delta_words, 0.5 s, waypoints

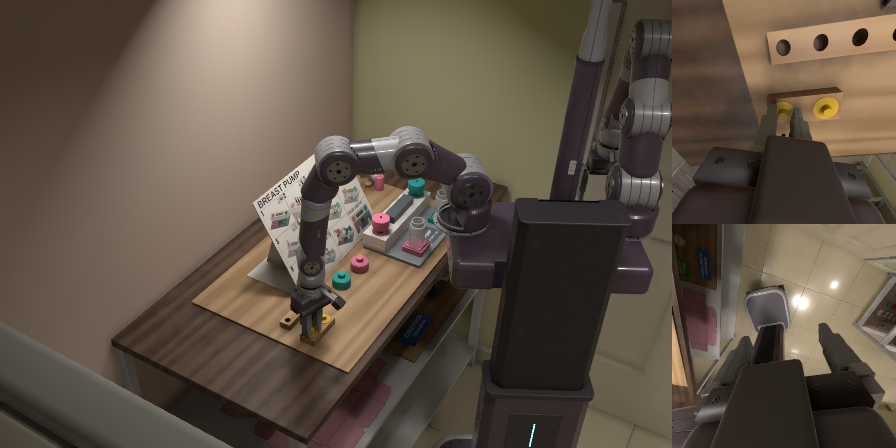R 693 1110 1682, 0 100 0, 100 0 -5, 94. L -64 1351 1432, -1 100 0, 75 1 66, 22. Base. Camera 2250, 0 58 81, 100 0 0

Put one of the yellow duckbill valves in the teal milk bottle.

R right 0 L up 16 away 1 tipaway 0 close 11 B500500500
